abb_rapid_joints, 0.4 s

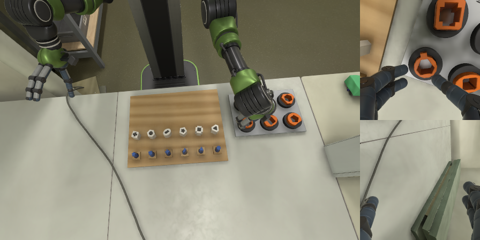R joints 14 -17 139 0 -103 0, 460 -317 255, 82 -21 -53, 51 -13 85, 126, tips 0 -75 146, 12 74 147, -12 74 147. L joints 7 16 79 -39 -100 -87, 547 346 79, 1 -3 -100, -27 96 -3, 36, tips 0 26 145, 12 -26 146, -12 -26 146. Torso joints 645. Base. Camera 771 99 742, -36 -3 -93, 7 100 -6
T_ROB_R: MoveAbsJ [14.2,-17.2,138.6,0.1,-103.0,0.3], vmax, fine, tool0;
T_ROB_R: g_MoveTo 126.1;
T_ROB_R: Set_thumb [0.0,-74.9,145.6];
T_ROB_R: Set_index [11.5,73.7,146.7];
T_ROB_R: Set_middle [-11.5,73.7,146.7];
T_ROB_L: MoveAbsJ [7.4,16.4,79.3,-38.6,-99.7,-86.9], vmax, fine, tool0;
T_ROB_L: g_MoveTo 35.7;
T_ROB_L: Set_thumb [0.0,26.4,144.5];
T_ROB_L: Set_index [11.5,-26.4,146.0];
T_ROB_L: Set_middle [-11.5,-26.4,146.0];
Set_torso [644.9];
Set_base [0.0,0.0,0.0];

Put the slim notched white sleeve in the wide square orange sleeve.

T_ROB_R: MoveAbsJ [14.3,-17.2,138.6,0.2,-103.0,0.2], vmax, fine, tool0;
T_ROB_R: Set_index [11.5,73.6,146.8];
T_ROB_R: Set_middle [-11.5,73.6,146.8];
T_ROB_L: MoveAbsJ [-5.8,14.1,82.5,-38.4,-99.3,-88.7], vmax, fine, tool0;
T_ROB_L: g_MoveTo 39.1;
T_ROB_L: Set_thumb [0.0,28.6,145.4];
T_ROB_L: Set_index [11.5,-27.6,146.9];
T_ROB_L: Set_middle [-11.5,-27.6,147.0];
